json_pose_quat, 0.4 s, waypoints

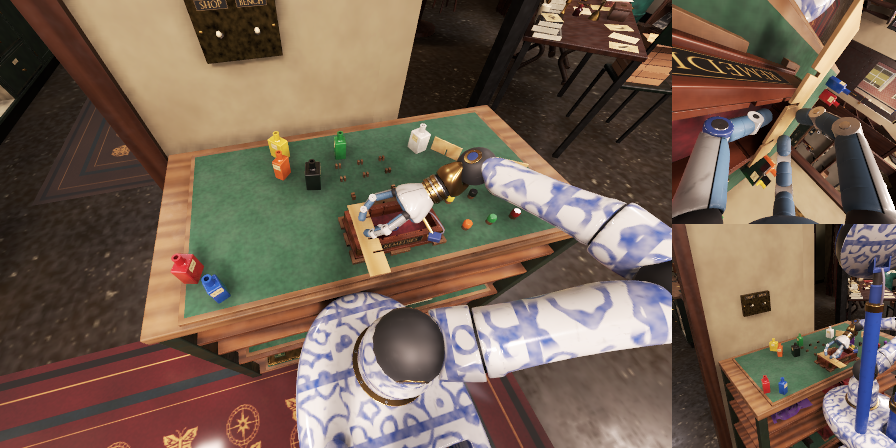R 327 -34 69, 3 82 -57, 2 57 82, 32, tips 0 -24 147, 21 12 147, -21 12 146. Base. Head -15 55. Camera 10 132 577, 55 -15 -82, -26 -97 0
{"arm": {"position": [0.327, -0.034, 0.069], "rotation": [0.009, 0.017, 0.886, 0.463], "gripper": 0.032, "thumb": [0.000, -0.024, 0.147], "index": [0.021, 0.012, 0.147], "middle": [-0.021, 0.012, 0.146]}, "base": [0.000, 0.000, 0.000], "head": [-0.262, 0.960]}

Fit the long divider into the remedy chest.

{"arm": {"position": [0.328, -0.034, 0.075], "gripper": 0.022, "thumb": [0.000, -0.019, 0.147], "index": [0.017, 0.010, 0.147], "middle": [-0.017, 0.010, 0.146]}}
